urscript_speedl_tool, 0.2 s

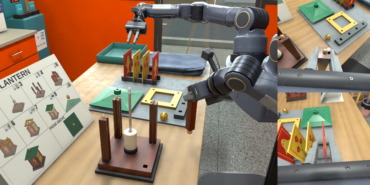R -41 389 1375, -27 57 -78, -95 0 33, 24. L 160 385 739, -39 62 68, 87 0 49, 21. Base. Camera 582, 0 45 89, 100 1 0

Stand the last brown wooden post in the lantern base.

speedl(in_tool([0.000, 0.000, 0.000, 0.00, 0.00, 0.00]), a=5) # right
rq_move(198) # right
speedl(in_tool([-0.017, -0.177, -0.021, 0.57, 0.03, -0.42]), a=5) # left
rq_move(231) # left
set_base([0.000, 0.000, 0.00])
